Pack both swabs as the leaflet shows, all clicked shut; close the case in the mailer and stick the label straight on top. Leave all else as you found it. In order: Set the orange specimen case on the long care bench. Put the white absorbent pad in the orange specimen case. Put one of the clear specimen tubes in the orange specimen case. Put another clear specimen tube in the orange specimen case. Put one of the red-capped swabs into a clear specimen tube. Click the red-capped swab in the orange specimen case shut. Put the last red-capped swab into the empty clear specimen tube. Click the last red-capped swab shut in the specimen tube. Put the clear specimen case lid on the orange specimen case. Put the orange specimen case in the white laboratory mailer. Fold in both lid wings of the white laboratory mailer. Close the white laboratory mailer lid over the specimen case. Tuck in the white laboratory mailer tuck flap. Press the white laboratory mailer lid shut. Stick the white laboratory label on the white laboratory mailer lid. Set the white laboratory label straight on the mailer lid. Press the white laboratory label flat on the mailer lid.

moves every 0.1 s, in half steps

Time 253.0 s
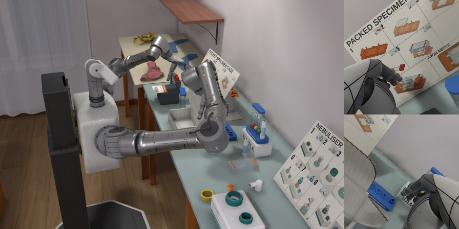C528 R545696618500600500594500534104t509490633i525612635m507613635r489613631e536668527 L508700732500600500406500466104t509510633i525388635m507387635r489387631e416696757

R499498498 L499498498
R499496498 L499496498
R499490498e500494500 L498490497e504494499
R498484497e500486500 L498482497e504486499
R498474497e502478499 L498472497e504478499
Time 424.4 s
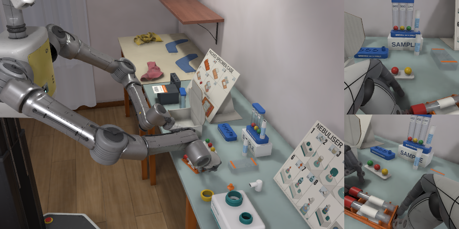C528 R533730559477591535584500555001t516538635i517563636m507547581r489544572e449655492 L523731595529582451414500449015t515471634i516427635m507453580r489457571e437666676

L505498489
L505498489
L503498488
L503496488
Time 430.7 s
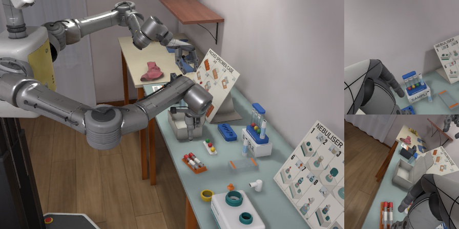C528 R518680549500600500496500600021t514526637i517579639m506548595r489544572e451627472 L518638610522594476404516475015t515471634i516427635m507453580r489457571e441600696

Rt494463497i505530498m500556542
Ri506520496m502550518
Rm502527503
Rm501512500
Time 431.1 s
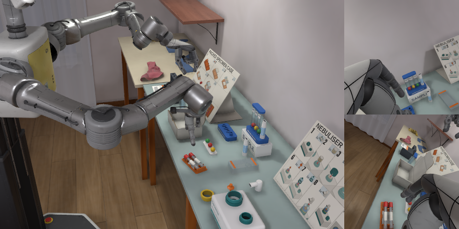C528 R518680549500600500496500600100t509491633i524608636m506605636r489544572e451627472 L518638610522594476404516475015t515471634i516427635m507453580r489457571e441600696

Rm500504500
Rt500499500 B502499501
B508495505
B518490512
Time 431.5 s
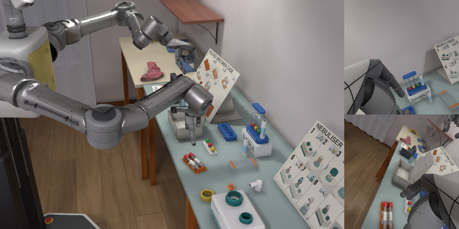C528 R518680549500600500496500600104t509489633i525608636m507612636r489544572e453627472 L518638610522594476405516475015t515471634i516427635m507453580r489457571e442600696

B527486518
L505504496501502502500 B536482523
L503502498 B542478526
B546476529
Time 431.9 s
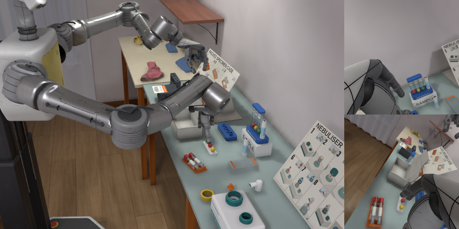C528 R535680553500600500489500599104t509490633i525608636m507612636r489544572e473627472 L531639614523595477406516470015t515471634i516427635m507453580r489457571e448600694

B547475531
B547476531
B545477529
L496498501 B541479526
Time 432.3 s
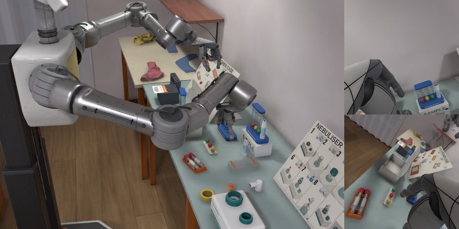C528 R553680558500600500481500598104t509490633i525608636m507612636r489544572e501627473 L544638618525595479409516462015t515471634i516427635m507453580r489457571e456600693

B534482522
B526486517
B517491511
hold
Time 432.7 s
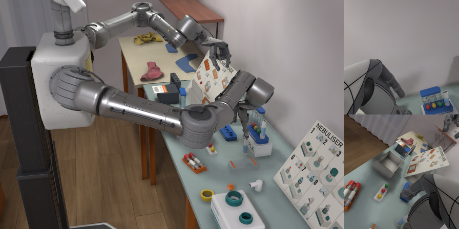C528 R567681563500600500476500597104t509490633i525608636m507612636r489544572e517626475 L555639623526595481411516457015t515471634i516427635m507453580r489457571e461600692

hold
hold
hold
hold
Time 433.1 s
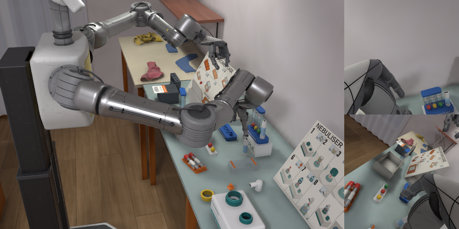C528 R567680564500600500475500597104t509490633i525608636m507612636r489544572e518627475 L554638624526594481411516457015t515471634i516427635m507453580r489457571e461600692

hold
hold
hold
hold
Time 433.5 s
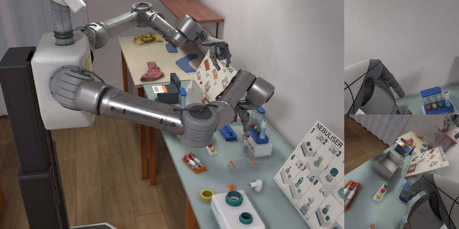C528 R567680564500600500475500597104t509490633i525608636m507612636r489544572e518627475 L555639623526595481411516457015t515471634i516427635m507453580r489457571e462600692

R504510499t501506501i501501500m500497500
R517526500t501509501i501497499m500493500
R532548499t501506500i500494499m500490500
R543564501t501504500i500493499m500495500
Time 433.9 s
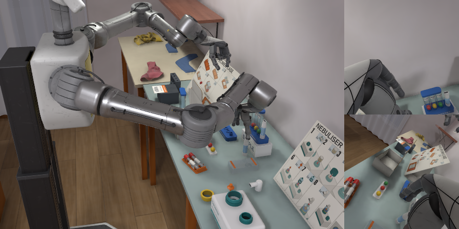C528 R571686564500600500475500597091t510498634i526604636m507606635r489544572e518629479 L555638623526595481411516457015t515471634i516427635m507453580r489457571e462600692

R546572502t501504500i500498500m500495500
R546570502499502498500i500499500m500498500
R534554500t500513501i500494501m500493500r500500498
R522534499t500501500i500498500m500499500r500500499
